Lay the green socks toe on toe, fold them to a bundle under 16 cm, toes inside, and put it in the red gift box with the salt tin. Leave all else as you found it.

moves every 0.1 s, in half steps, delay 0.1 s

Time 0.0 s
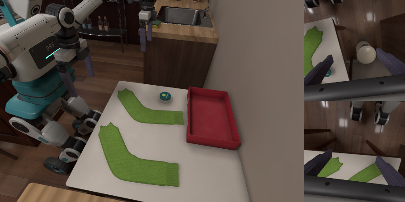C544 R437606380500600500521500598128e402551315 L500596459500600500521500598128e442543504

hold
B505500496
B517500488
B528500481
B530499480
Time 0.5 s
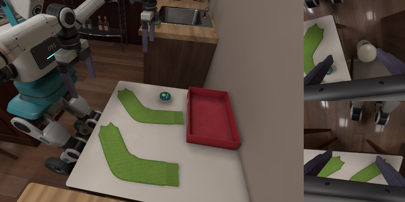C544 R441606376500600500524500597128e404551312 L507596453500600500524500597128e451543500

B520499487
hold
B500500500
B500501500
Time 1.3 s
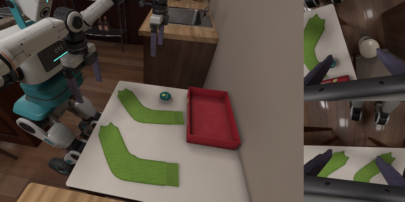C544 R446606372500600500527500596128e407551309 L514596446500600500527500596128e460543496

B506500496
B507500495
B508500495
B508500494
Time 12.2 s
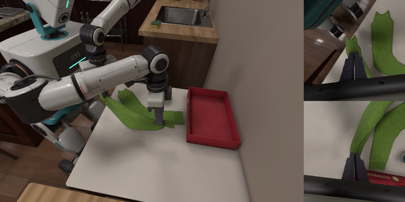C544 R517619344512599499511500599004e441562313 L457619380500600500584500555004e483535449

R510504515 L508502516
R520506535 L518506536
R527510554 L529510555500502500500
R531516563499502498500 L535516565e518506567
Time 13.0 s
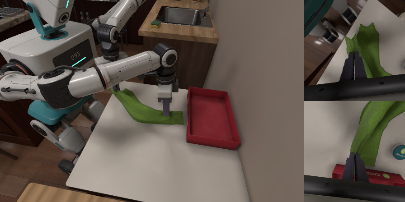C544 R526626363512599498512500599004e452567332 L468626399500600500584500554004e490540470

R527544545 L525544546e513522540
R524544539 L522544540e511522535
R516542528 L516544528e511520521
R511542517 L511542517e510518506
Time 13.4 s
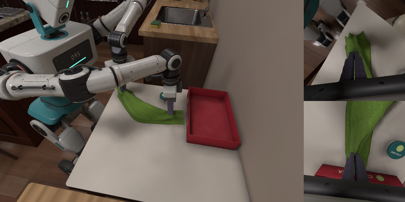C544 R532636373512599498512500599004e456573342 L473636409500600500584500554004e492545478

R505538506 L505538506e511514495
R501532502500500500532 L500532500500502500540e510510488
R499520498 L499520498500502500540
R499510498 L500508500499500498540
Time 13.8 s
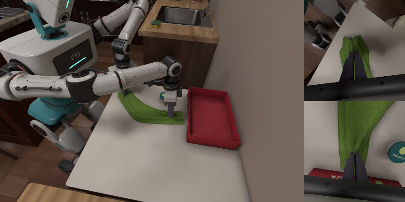C544 R533644374512599498512500599004e457576342 L474644410500600500585500553004e494547476

L500504500499500498540
L500504500500500500525
hold
hold
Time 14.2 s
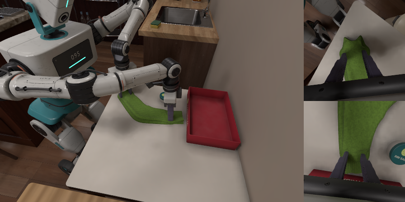C544 R533644374512599498512500599036e457576342 L474644410500600500585500553045e494547476

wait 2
R500484500 L501494502
R497462499500500500540 L501484502500498500497
R490440489500500500540 L500474500500490500500
R478430473500500500540 L500468500500480500500
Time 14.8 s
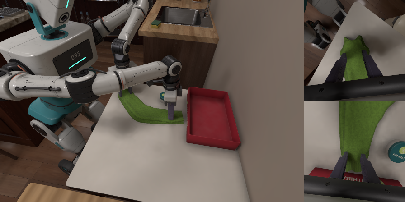C544 R532638373512599498512500599036e456572341 L474642410500600500584500554044e493546477

R458446452502500499540 L500478500500464500500
R441470436501500497540 L498494501500450500500e487482500
R435482428499500498533 L498500501500446500500
R434482426500500500500 L499500503498446501500
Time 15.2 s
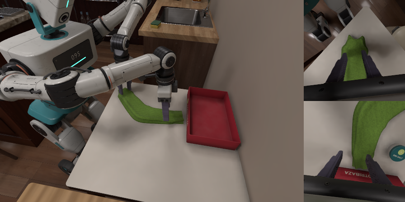C544 R522628362514599498512500599076e447566321 L474639410500600500564500577042e491543478

R434482426 L499502503497444499503e488482499
R434484426500500500500 L499502503499444498500
R432484427e431486429 L499500503500444500500
R434484426 L499500503498444501500
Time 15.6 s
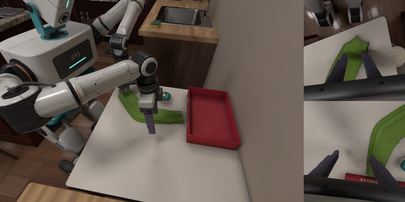C544 R508624345516599498512500599090e433563303 L473639411501600499526501597045e488539478

R434482426500500500500 L498500501498444501500e484482499
R434482426 L500500500498444501500
R434482426500500500500 L501500502498444501500
R435482428 L499502503498446501500e485480496
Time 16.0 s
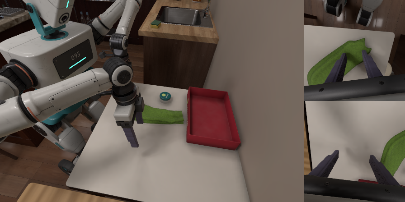C544 R493620328517599498512500599090e416564290 L473639411501600498482502598045e485536478

R438484430498500501500 L499508503498448501500
R447486439 L499514503498454501500
R469492464500500500500 L498526501498472501500
L500532500
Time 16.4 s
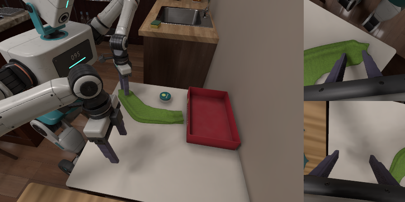C544 R481617314517598498512500599090e402566284 L473641412502600497448503585045e483533475

R500500500 L500522500
L500506500500500500497
L500504500500500500496
L501504502500502500509
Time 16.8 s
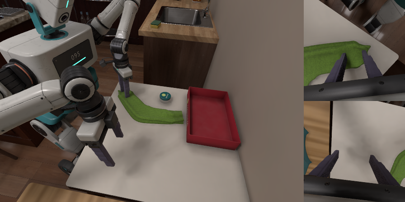C544 R480617314517598498511500599090e402566284 L473644411502600497447503584045e484534474

hold
hold
hold
hold
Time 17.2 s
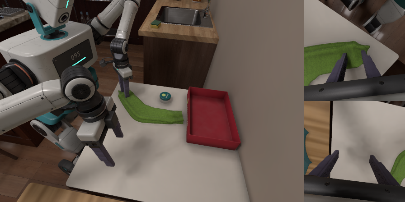C544 R480617314517598498512500599090e402566284 L473644412501600497447503585043e484534474

hold
hold
L503504496500500500490
L504504494500500500490
L505504493499500498490
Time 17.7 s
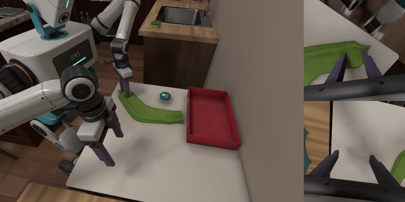C544 R480617314517598498512500599090e402566284 L473644411501600497447503585034e484534473

L505504493499500498490
L507504492500500500490
L507504492500502500490
L505504493500502500490
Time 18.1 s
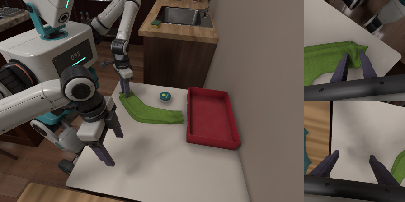C544 R480617314517598498512500599090e402566284 L474644409502600497447503585025e485534472

L505504493500500500490
L504504491499500498490
L505504493499502498493e497496490
L504504494500502500493
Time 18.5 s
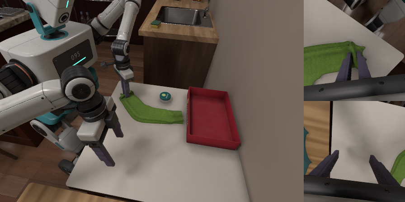C544 R480617314517598498511500599090e402566284 L475644408502600497447504585007e485534471

L503504496
hold
L502504499
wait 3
L505488493501500502500
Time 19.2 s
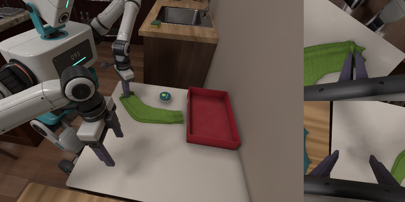C544 R480617314517598498511500599090e402566284 L476644407502600497447503585007e485534470

L511470486504498503500
L516452474506498504495
L521440465510496506500
L527442455511494508500
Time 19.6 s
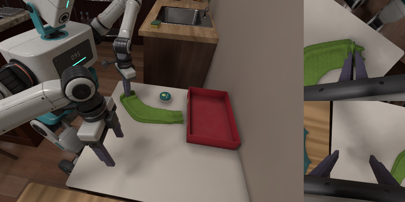C544 R480617314517598498512500599090e402566284 L478636403499600501446499584006e485534468

L533452445511492508500e499502445
L537468439511490508500
L542482437511488508500
L545504442511486508500
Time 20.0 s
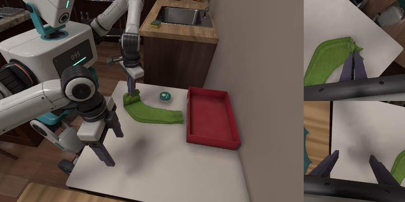C544 R480617314517598498512500599090e402566284 L486627391492599510440488579004e486537453

L542524450510484506500
L533542463506488504500
L523550475503492501500
L516548483500494500500
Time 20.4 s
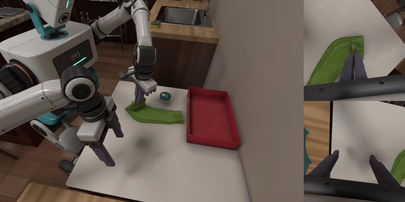C544 R480617314517598498512500599090e402566284 L494633381486598515434479572004e490547441

L511538490500496500536
L506524495
L502510499499498498500e497498495
L500502500
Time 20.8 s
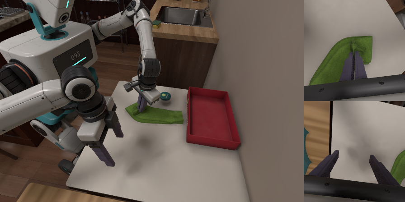C544 R480617314517598498511500599090e402566284 L496640379485598515432479571017e490550439

hold
hold
hold
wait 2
L503480496
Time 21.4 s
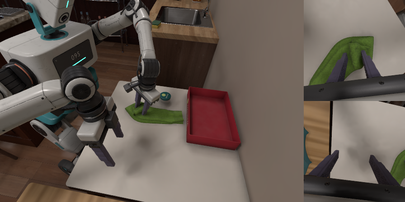C544 R480617314517598498512500599090e402566284 L496640379486598515432479570040e490550439

L510460493500498500506
L530450489500488496500
L554454487498474492500
L576482487497458490500
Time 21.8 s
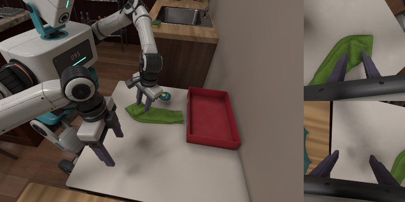C544 R480617314517598498512500599090e402566284 L501632377487598514427481566040e489548438

L592516488496444487500e518532496
L599530488495440485500e526546498
L599532488494440487500e522552496
L593534489492444488500e521552492
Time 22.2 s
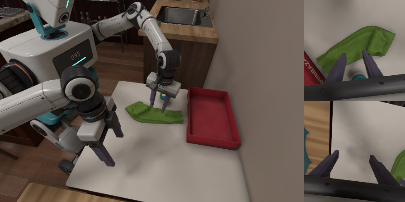C544 R480617314517598498511500599090e402566284 L521634375492599506405490530046e493557437

L581538491493452490500e516552492
L548540494495472494500
L516538496498490496500
L502522499
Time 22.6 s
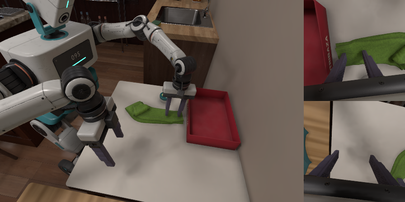C544 R480617314517598498512500599090e402566284 L535643374496600500400496502046e496566435

L500508500
hold
hold
hold
hold
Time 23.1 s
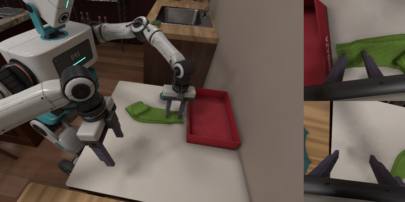C544 R480617314517598498512500599090e402566284 L535644373497600500400497501046e496566435

L496506500499502503493
L492506502499502503490
L489506501501500502490
L487506500
L487506500501502502490
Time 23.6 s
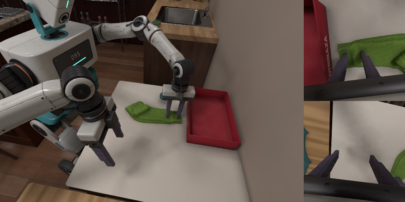C544 R480617314517598498511500599090e402566284 L534644374497600500400497501036e496565436

L487506500499502503490
L487506500499500503490
L487506500
L489506501501502502490
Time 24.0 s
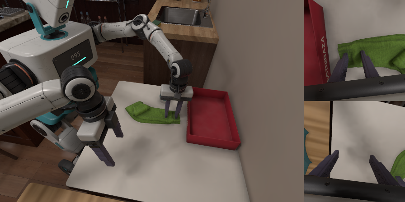C544 R480617314517598498511500599090e402566284 L532644374497600500400497501027e496564437

L489506501501502502490
L489506501501500502490
L491506500499500503490
L494506501499502503490
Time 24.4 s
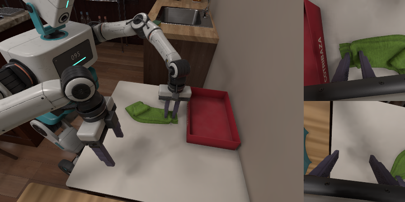C544 R480617314517598498512500599090e402566284 L531644374498600500400498501017e496563438

L496506500501502502491
L496506500501500502491
hold
hold
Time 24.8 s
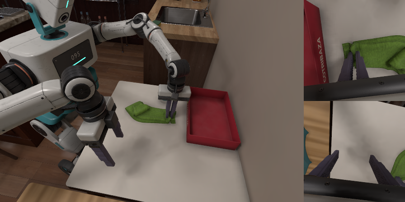C544 R480617314517598498512500599090e402566284 L530644374497600500400497501009e496563438

hold
hold
L489490501500504500500
L480472501500506496500
L471450501499508494500
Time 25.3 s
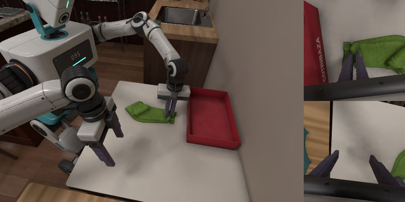C544 R480617314517599498512500599090e402566284 L528641374499600500400499503008e496560439

L462434501498510492500
L453434501498514492500
L445440501500518491500
L434452502500524491500e474444524
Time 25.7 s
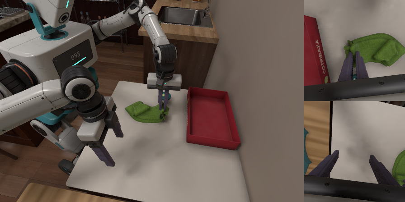C544 R480617314517598498511500599090e402566284 L518627374506600499401506514008e492548445

L426462504497528490500
L426476508497530490500
L432488516498532492500
L438502524496534493500
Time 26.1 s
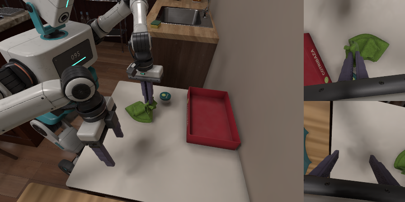C544 R480617314517599498511500599090e402566284 L502621376513599495408514536008e487538452

L444512530496532493500
L448524535497530495500
L453534535498528496500e497494535
L460542531499524498500e500498522
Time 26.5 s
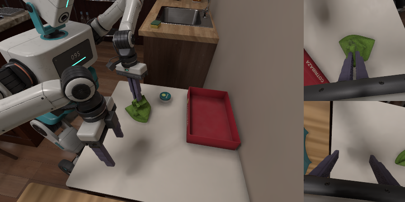C544 R480617314517599498512500599090e402566284 L491626383517598488420520556008e486535461

L469546527499518498500
L477544521500512500500
L483536515501510502532
L491522509
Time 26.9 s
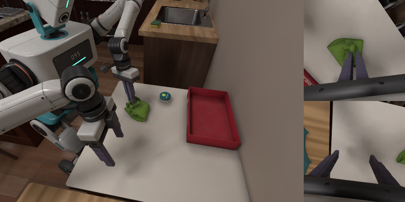C544 R480617314517598498511500599090e402566284 L485635387516598486427521565008e487537463

hold
L500502500
hold
hold
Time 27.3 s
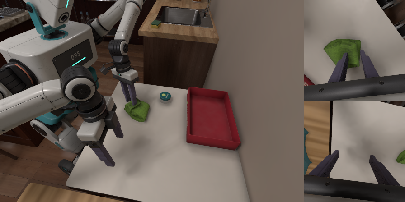C544 R480617314517598498512500599090e402566284 L485637388515598486427521565040e488537463

hold
hold
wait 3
L496486502
L496472502502500499540
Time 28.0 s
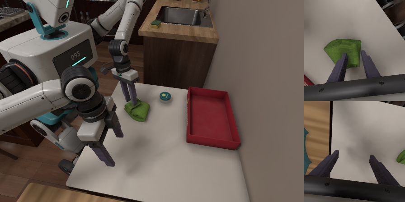C544 R480617314517598498512500599090e402566284 L484636388515598486427520565040e487537464

L506460499509500500540
L517458494518498500540
L531476482529498499540
L543496474536498500540
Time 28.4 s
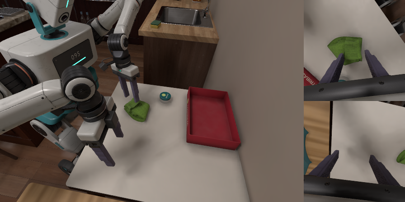C544 R480617314517598498512500599090e402566284 L487628387516599496426514566083e486536457

L539506476531498500538
L528506484521498501500
L514502493511498499500
Le493496490
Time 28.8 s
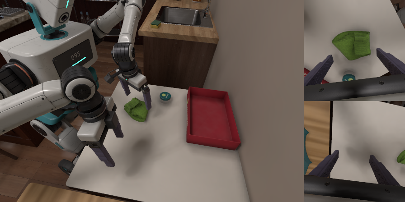C544 R480617314517598498512500599090e402566284 L494629383514598517425499566128e486540443

hold
hold
L498512501505492493500
L495528503513486489500
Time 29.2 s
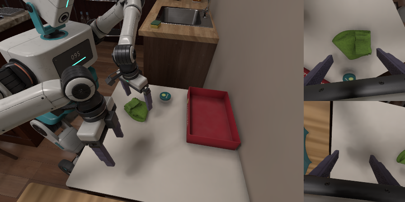C544 R480617314517598498512500599090e402566284 L494629383515597518424500565128e484540441

L494544501518486487500
L496554500519490484500
L496550502516496487500
L498540501512500492460
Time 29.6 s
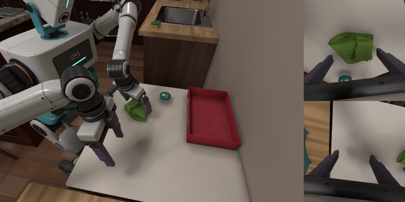C544 R480617314517598498512500599090e402566284 L493639383523592532419500558128e480545427

L500524500504500496460
L500510500501500497460
hold
L500500500500500500460
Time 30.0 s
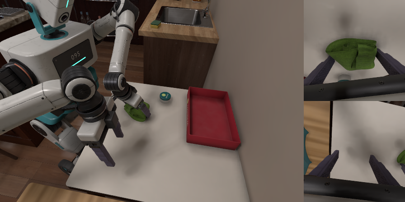C544 R480617314517598498511500599090e402566284 L493644383526590536419500558098e480547424

L500500500498500501490
L500500500498500501490
L500500500500500500490
hold
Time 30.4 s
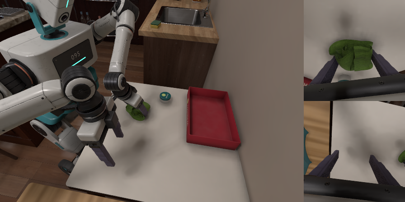C544 R480617314517598498511500599090e402566284 L493644383526590535419500558082e480546425

L500500500500500500490
L500500500500500500490
L500500500500500500490
hold
hold
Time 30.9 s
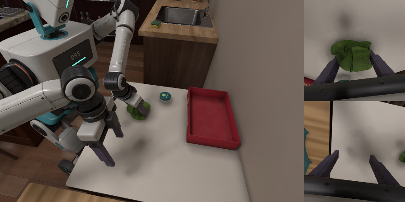C544 R480617314517598498512500599090e402566284 L493644383526590535419500558068e480546425

L500500500500500500490
L500500500500500500490
L500500500500500500490
L500500500500500500490
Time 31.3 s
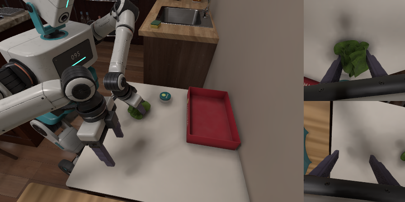C544 R480617314517598498512500599090e402566284 L493644383526590535419500558058e480546425

L500500500500500500490
L500500500500500500490
L500500500500500500490
L500502500500500500490
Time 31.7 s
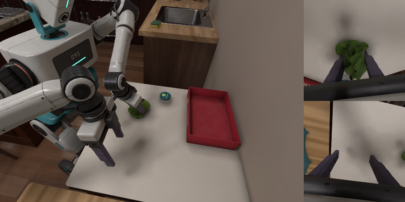C544 R480617314517598498512500599090e402566284 L493643383526590535419500558043e480546425

L500502500500500500490
hold
hold
hold
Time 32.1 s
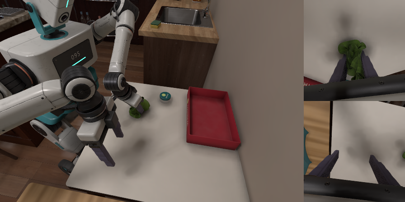C544 R480617314517598498512500599090e402566284 L493644383526590536419500558033e480546425

hold
L500478500
L500454500
L502430499500500500503
L508414498501504502500
